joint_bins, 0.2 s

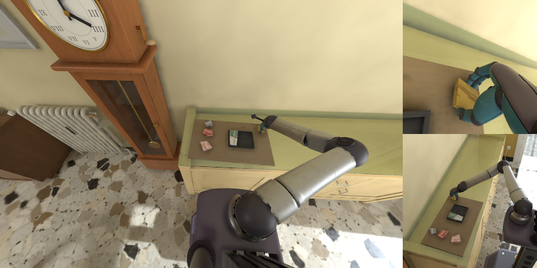R joints 59 78 55 84 65 -38 -105, 633 -252 39, 0 0 -100, 88 -48 0, 44, tips 15 16 125, 23 75 125, 7 74 125, -10 41 58, -21 40 53. Torso joints 847. Base. Camera 16 155 820, 58 3 -82, 5 -100 0

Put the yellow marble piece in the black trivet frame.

128 119 132 139 127 112 150 78 128 128 128 128 128 128 128 128 128 128 128 128 128 129 127 128 128 128 128
